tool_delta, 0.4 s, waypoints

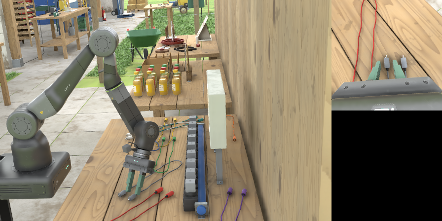R -171 760 1421, -28 87 -40, -82 0 57, 33. Base. Camera 794, -2 31 95, 100 7 0

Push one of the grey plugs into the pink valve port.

R493500513500500500500
